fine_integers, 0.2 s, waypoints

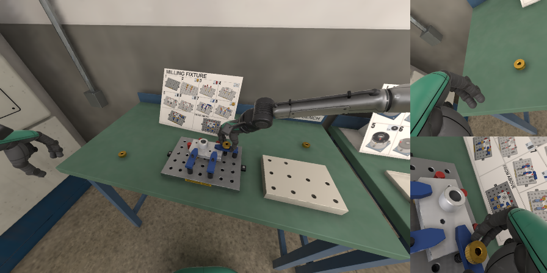R 518 -105 88, -1 -2 -100, 88 47 -2, 39, tips 15 20 124, 24 74 126, 6 74 126, -10 40 66, -21 39 59. L 378 420 171, 0 0 -100, -98 -18 0, 50, tips 15 -15 125, 23 -79 126, 6 -79 125, -10 -40 66, -21 -39 60. Base. Head -2 35. Camera 130 -3 472, 75 -2 -66, -3 -100 0
51751,-10455,8820,16149,26928,-332,3883,1480,2041,12396,2406,7400,12563,621,7447,12559,-979,4026,6578,-2140,3863,5944,37778,42029,17075,24089,-20158,97,4964,1522,-1453,12455,2332,-7923,12554,642,-7911,12536,-995,-4013,6582,-2144,-3891,5996,0,0,0,-282,6187

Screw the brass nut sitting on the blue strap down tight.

51988,-10503,8885,12090,29066,-189,3754,1484,2007,12399,2369,7379,12550,629,7298,12552,-985,4046,6563,-2104,3870,5911,37751,42071,17059,24093,-20159,94,4957,1525,-1441,12455,2331,-7940,12555,635,-7991,12584,-999,-4024,6593,-2118,-3889,6000,2,5,0,-277,6187
